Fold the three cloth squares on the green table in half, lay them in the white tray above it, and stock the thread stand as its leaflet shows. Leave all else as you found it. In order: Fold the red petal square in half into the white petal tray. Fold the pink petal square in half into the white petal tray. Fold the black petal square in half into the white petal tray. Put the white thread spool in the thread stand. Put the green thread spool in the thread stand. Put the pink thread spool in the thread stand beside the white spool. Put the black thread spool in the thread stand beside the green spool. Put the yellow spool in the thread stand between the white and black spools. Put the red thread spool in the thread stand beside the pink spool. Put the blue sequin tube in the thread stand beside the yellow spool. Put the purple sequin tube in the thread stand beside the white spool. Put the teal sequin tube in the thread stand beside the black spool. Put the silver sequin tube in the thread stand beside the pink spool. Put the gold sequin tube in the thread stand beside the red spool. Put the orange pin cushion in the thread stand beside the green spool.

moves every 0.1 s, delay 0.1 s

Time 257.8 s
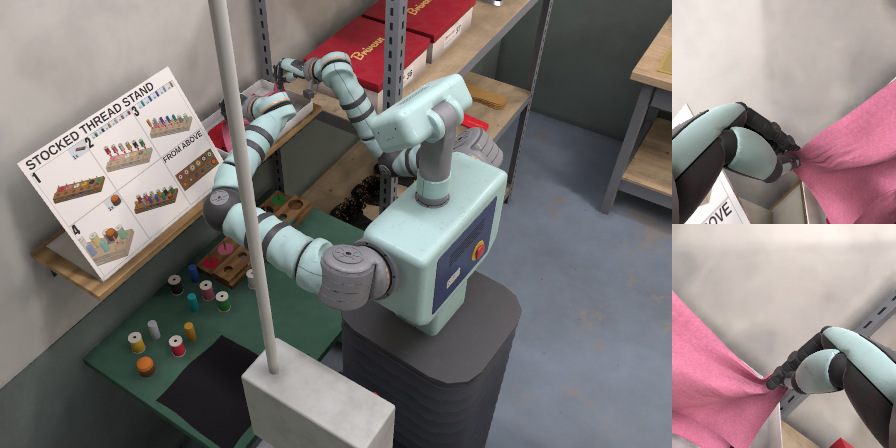C545 R454761635452584526435446553000t508546601i517533602m503554606e530796597 L425758598457584533567554449000t513465603i520457605m504459604e435748501

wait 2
R500501499 L497502501
R500503499499500499500 L494505503
R499504500 L493506504499500499500
R497505501 L492506504
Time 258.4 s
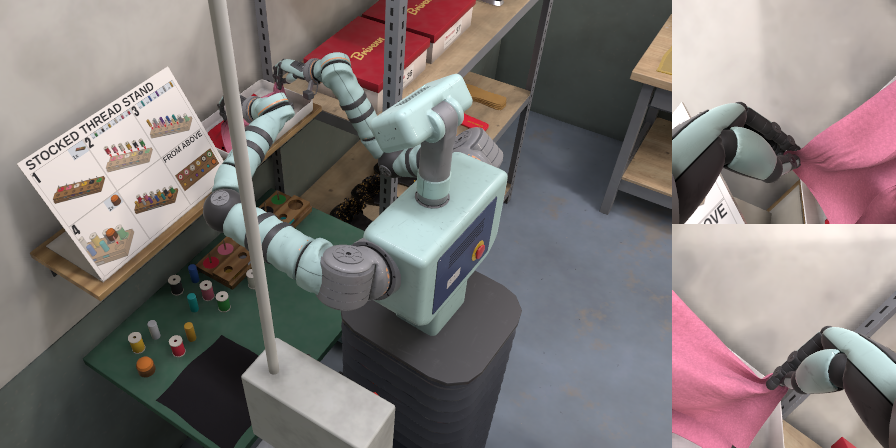C545 R454762636453584526434447554000t508546601i517533602m503554606e530796597 L424760599457584533567554449000t513465603i520457605m504459604e436749502

R496505502500499499500 L492506504500500499500
R495505502 L493506503500500499500
R495506502499500499500 L494507503e502500503
R494506502 L494507503500500499500
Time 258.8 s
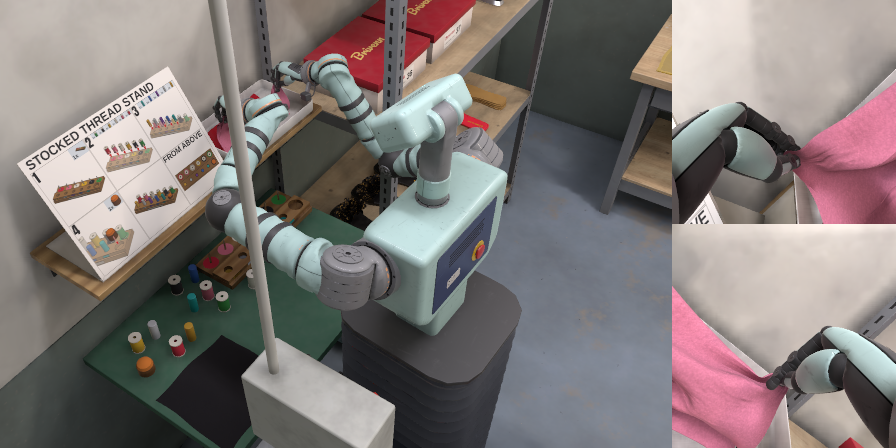C545 R452765637454585525433448553000t508546601i517533602m503554606e531796597 L420763601459585532568552449000t513465603i520457605m504459604e436750503

R494505502 L493506503499500499500
R494505503500500499500 L493507503
R494506504 L493506503
R494506503499500499500 L493506503500500499500
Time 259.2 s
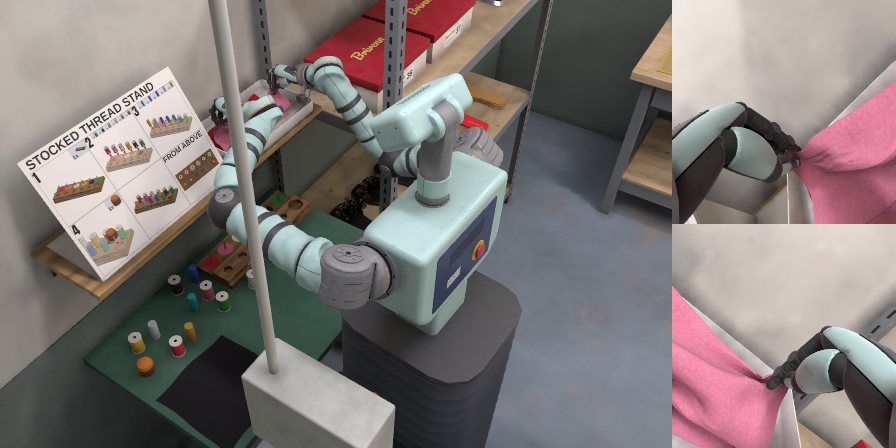C545 R449768639455586524433450554000t508546601i517533602m503554606e531796597 L417767603459586530569551448000t513465603i520457605m504459604e437750504

R494506503 L494507503
R494506502 L494507503500500499500
R494506502500500499500 L493507503
R494506503 L493507503499500499500
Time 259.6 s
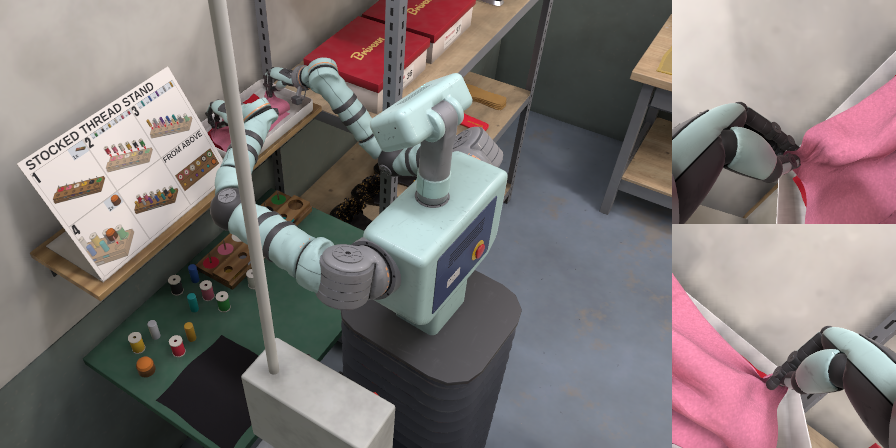C545 R446772641456587523432451555000t508546601i517533602m503554606e530795597 L414771606461587530570549448000t513465603i520457605m504459604e439751505

R494506503 L494507503
R494507503499500500500 L494506503
R494506503499500499500 L494506502500500500500
R495505502 L494506502500500499500
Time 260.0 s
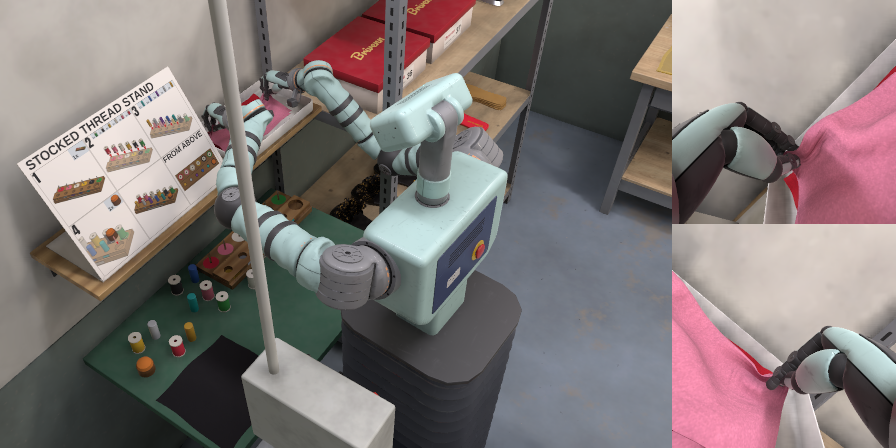C545 R443775643457588522432452555000t508546601i517533602m503554606e530795597 L411775608462588529570548447000t513465603i520457605m504459604e440753507

R496504501 L496504501
R498502501 L498501500
L500500499
L501499498
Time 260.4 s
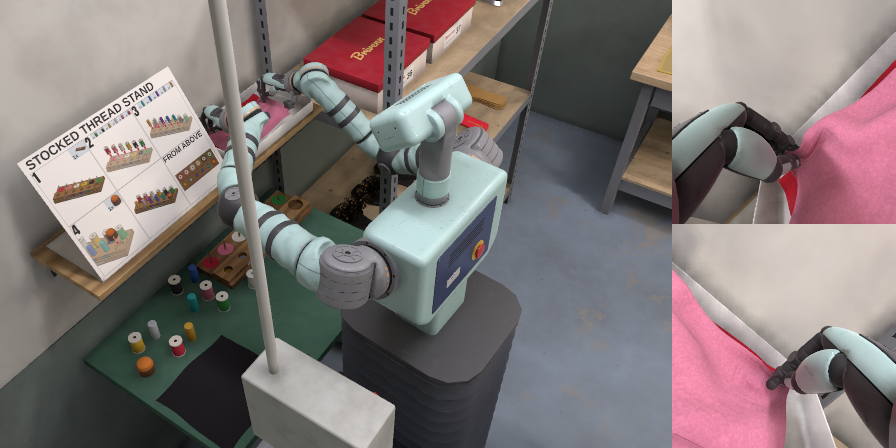C545 R441778645458588522431453555000t508546601i517533602m503554606e529794598 L408777609462588529571547447000t513465603i520457605m504459604e442753509

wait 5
R500498498
hold
hold
L500498497
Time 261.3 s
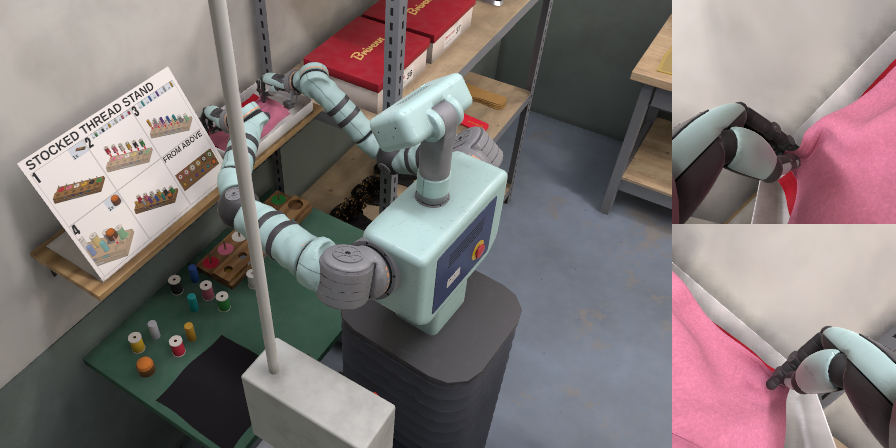C545 R441778644458588522431453555000t508546601i517533602m503554606e529794598 L408777609462588529571547447000t513465603i520457605m504459604e441754509

hold
Rt507510495i499495497m501492496 L501498498t502485493i497512494m500503498
Rt505494501i501509503m501498498 Lt501496498i498502498m499496500
Rt505481503i502526505m501506499 Lt500508501i498491500m499488501
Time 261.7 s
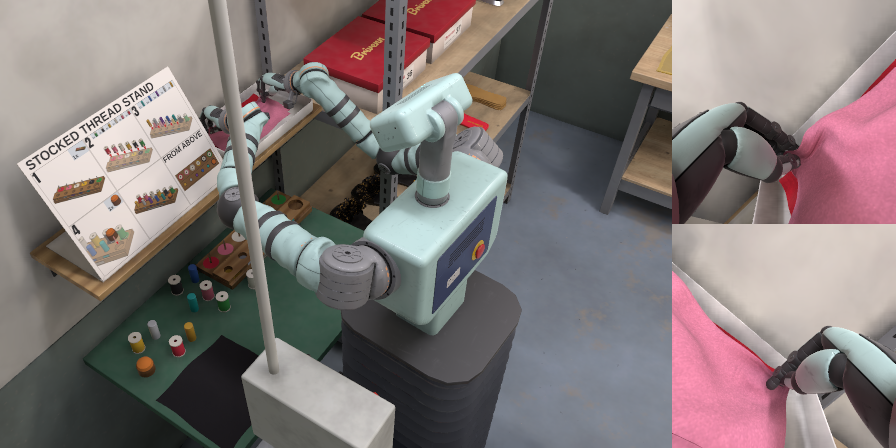C545 R441778644458588522431453555000t508546601i517533602m503554606e529794598 L408777609462588529571547447000t514465603i521458605m504458604e441754508

Rt504471503i501527503m500508499 L501498498t499513501i497487500m500486501
Rt504470503i500523503m500508500 Lt500515502i498487500m500487501
Rt502482501i499512500 Lt500508501i499492500m500494501
Rt500493500 Li500497500
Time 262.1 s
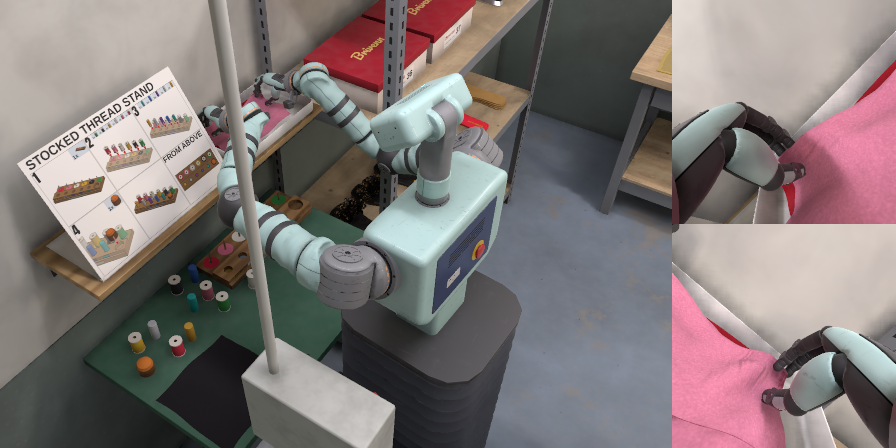C545 R441778644458588522431453555029t513519604i518560606m503562605e529794598 L408777609462588529571547447020t513477604i518444605m504444605e441754508

hold
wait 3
R501497498 L501498498
hold
L501497498
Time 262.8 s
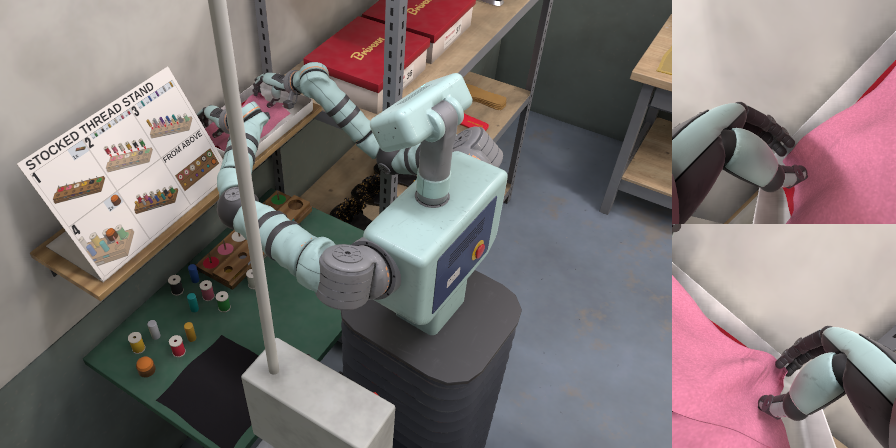C545 R441778644458588522431453555034t512516604i517563606m503563605e529794598 L408777609462588529571547447023t513478605i518443605m503443606e441754508

R500497499
L502497497
hold
R501498498
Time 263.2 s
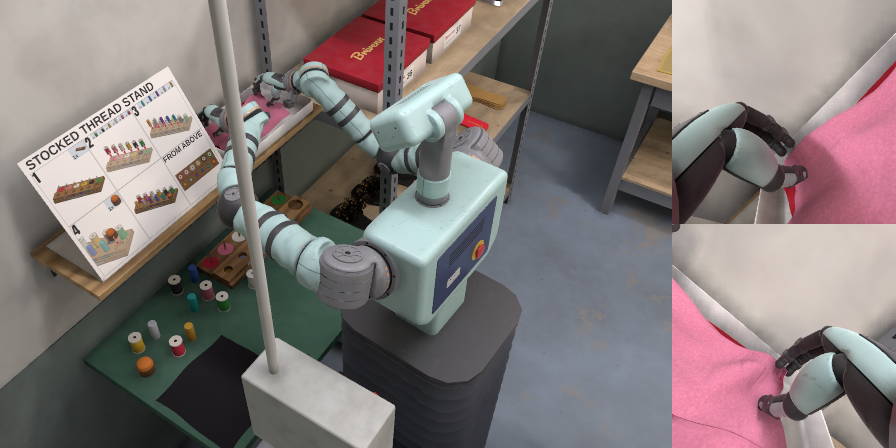C545 R441777645458588522431453555034t512516604i517563606m503563605e529794598 L409776609462588529570547447023t513478605i518443605m503443606e441753508

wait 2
R501497498 L501498499t500501500m500499500
R501496498 L501497499499500500500
R501494498 L501494498
R501492498499499499500 L501492497
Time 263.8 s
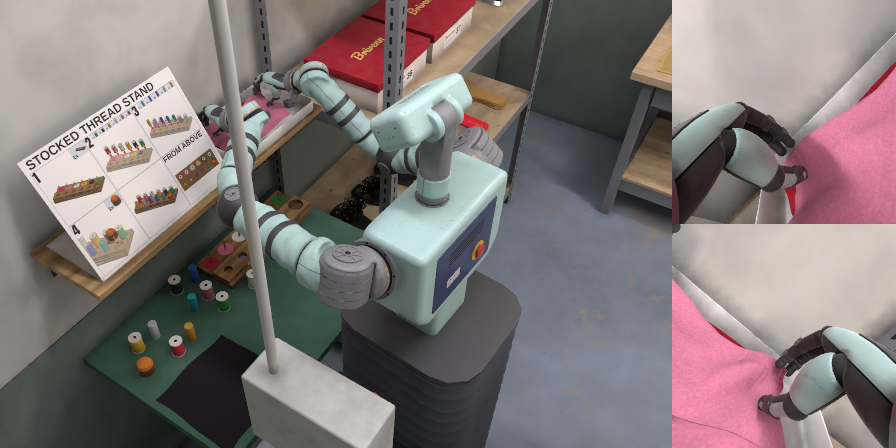C545 R441777644458588522431453555034t512516604i517563606m503563605e529794598 L409776609463588528571547447024t513479605i518443605m503442606e441753508

R501491497 L501491497
R501490497 L502490497500500499500
R502490497 L502490497
R502490497 L502490498
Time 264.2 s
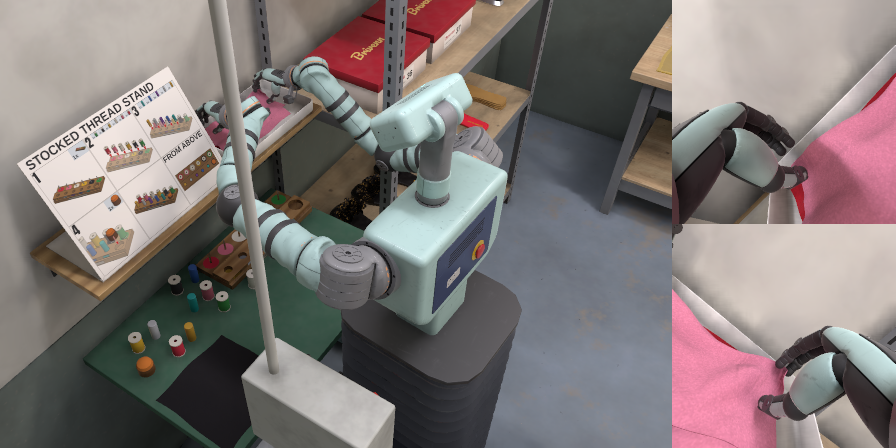C545 R441774644458588521430454555035t512516604i517563606m503563605e528792598 L409773608463589528571546447024t513479605i518443605m503442606e441752508

R501491498500500499500 L502491498
R501493498 L502494498
L501496498
hold
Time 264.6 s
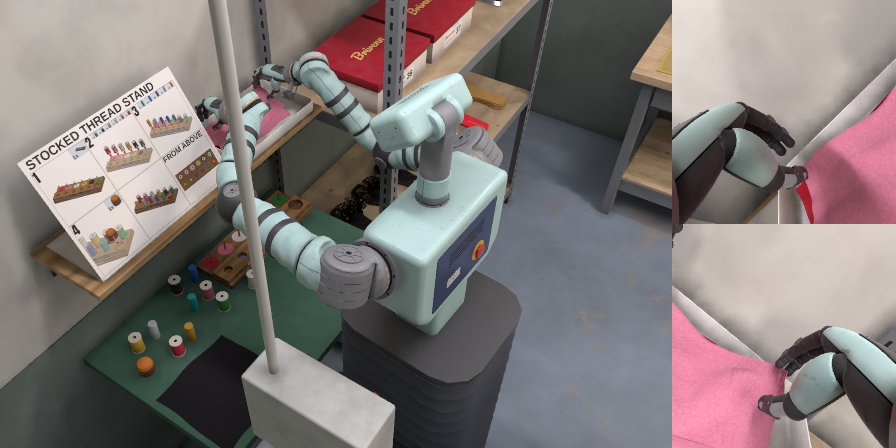C545 R441771644459589521430455555035t512516604i517563606m503563605e527790599 L410770608463589528571546447024t513479605i518443605m503442606e441750508

hold
hold
R502497496t500498500i500502500m500502500 L503497496499500499500t500502500i500497500m500498500e500496500
R504494494499500499500t500493500i500508500m500508500 L507495493498500498500t500508500i500492500m500492500e498493497
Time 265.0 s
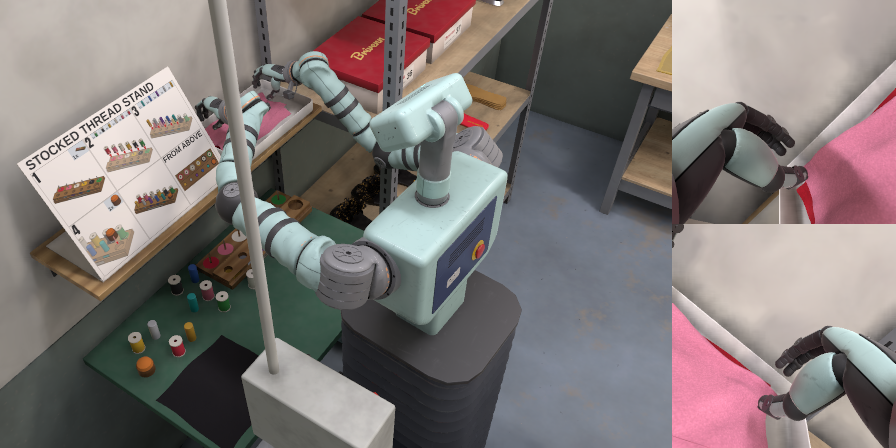C545 R441771643459589521430455555035t512516604i517563606m503563605e527790599 L410770608464589528571546447024t513479605i518443605m503442606e441750508

R507492490499500497500t500491500i500509500m500509500 L512492489497500496500e497495496
R510489486499500496500m500507500 L516489486497500495500
R512486483498500496500 L519487484496500494500
R513487483498500496500 L520488482495500493500
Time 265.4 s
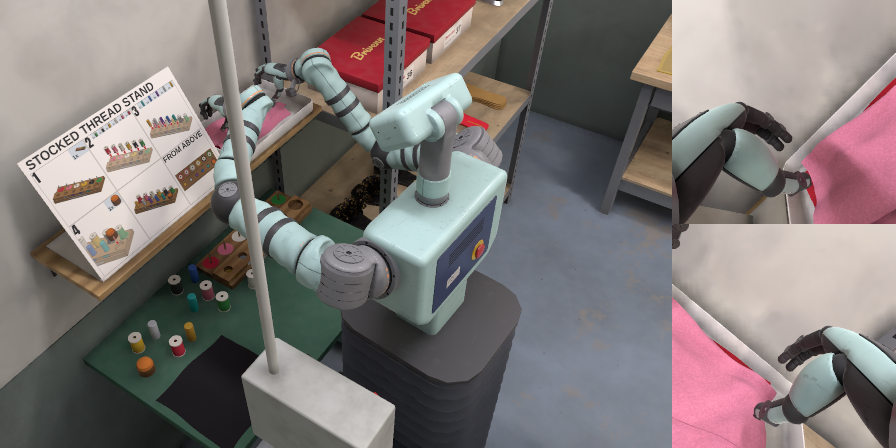C545 R445767639463591519428459556051t512507604i518572606m503572605e525789598 L415767604469592524573539445039t513486605i518435605m503434606e439748506

R513487483499500496500i500501500 L521487482495500493500
R513487483498500495500 L521487483495500494500
R512488484498499495500 L519488484495500494500
R510489486499499496500e494494499 L517488486496500494500
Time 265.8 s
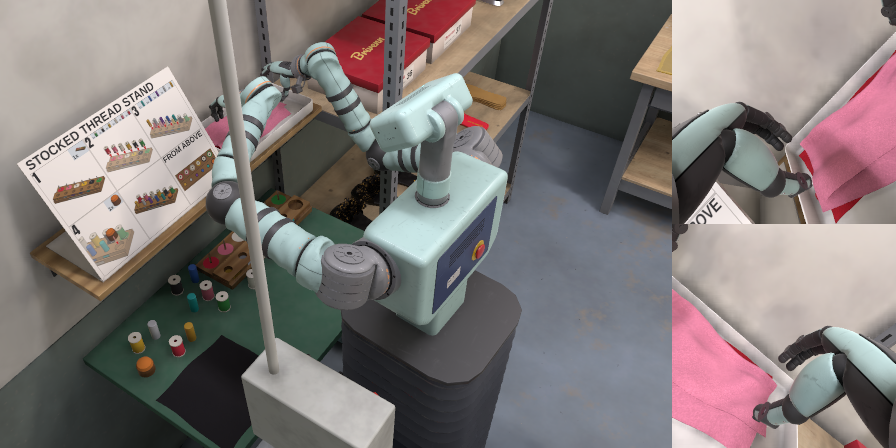C545 R450763632469594516426465557053t512506604i518572606m503572605e522789595 L424762596478596517577528442040t513487605i518435605m503434606e437745504

R507491489499500497500e498494504 L513491489497500496500
R505494493499500498500e500495505 L508494493498500497500e500493499
R503496496e501497503 L504496496
L502497498
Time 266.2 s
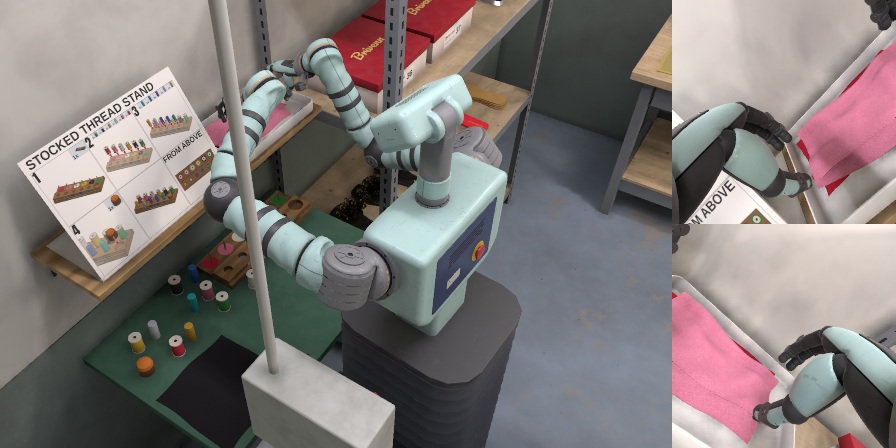C545 R453760628472595515424469557053t512506604i518573606m503572605e521787596 L429759592483598513578521441040t513487605i518435605m503434606e437742502

hold
hold
R500501499499500499500
R499504500499500498500
R498509502498500497500
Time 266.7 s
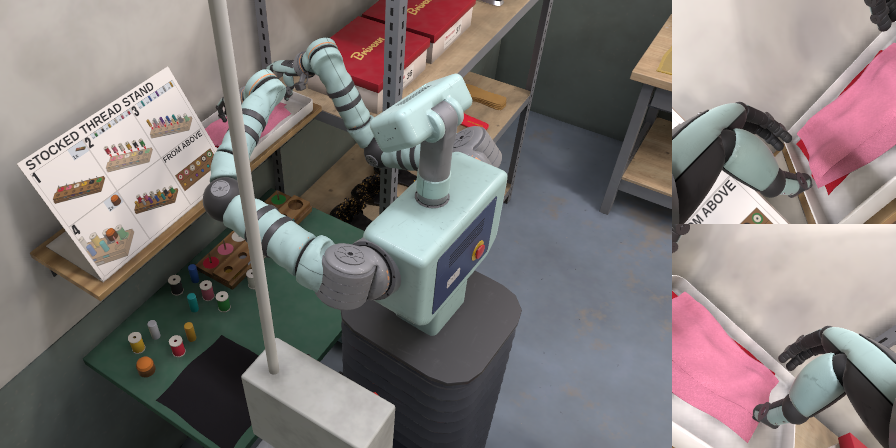C545 R453760628473595514424470557053t512506604i518573606m503572605e521786596 L429759592484598513578521441040t513487605i518435605m503434606e437741502

R496514503497500496500
R495516504497500496500
R495517504497500496500
R496516504497499496500
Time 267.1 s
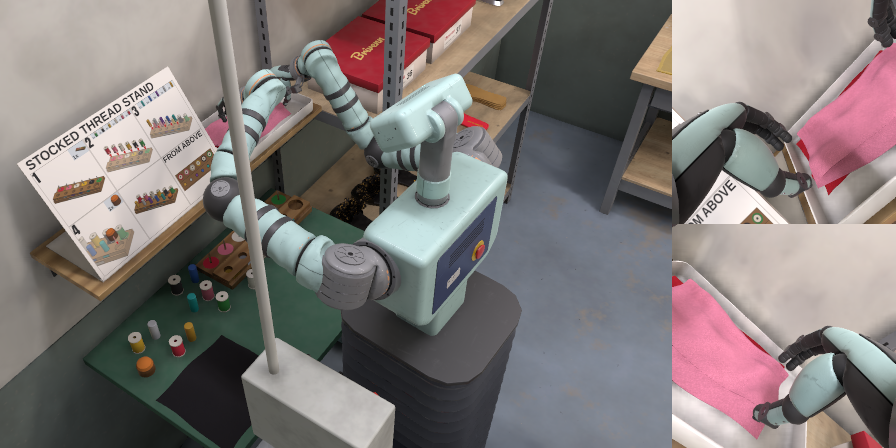C545 R451767630478597510422476558053t512506604i518573606m503572605e521787596 L429759592484598513578521441040t513487605i518435605m503434606e437741502

R496515503497499496500
R497511502498500497500
R498506500499500498500
R500502499
